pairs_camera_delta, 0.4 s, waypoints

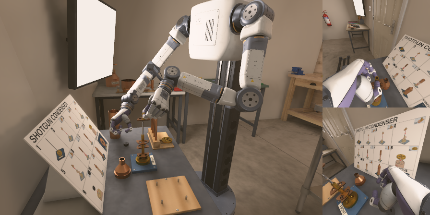R -172 124 807, 40 82 -41, -84 15 -53, 11, tips 17 29 106, 18 65 107, 6 44 74, -10 40 66, -21 39 59. L -71 40 686, -63 76 14, -18 -32 93, 2, tips 18 -34 106, 19 -57 108, 6 -45 62, -10 -43 56, -22 -42 51. Base. Camera 464, 3 -95 -31

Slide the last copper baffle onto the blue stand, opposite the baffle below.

R: position x=+0 y=+0 z=+0 grip=+1 thumb thumb_x=+0 thumb_y=+0 thumb_z=+0 index index_x=+0 index_y=+0 index_z=+0 middle middle_x=-1 middle_y=+0 middle_z=+0 ring ring_x=+0 ring_y=+0 ring_z=+0 little little_x=+0 little_y=-1 little_z=+0 | L: position x=-4 y=+12 z=+5 rotation rx=+0.4 ry=+0.6 rz=-0.1 grip=-2 thumb thumb_x=+0 thumb_y=-5 thumb_z=-2 index index_x=+1 index_y=+5 index_z=-2 middle middle_x=+0 middle_y=+1 middle_z=+1 ring ring_x=+0 ring_y=+0 ring_z=+0 little little_x=+0 little_y=+0 little_z=+0 | base forward=+0 left=+0 turn_left=+0.0
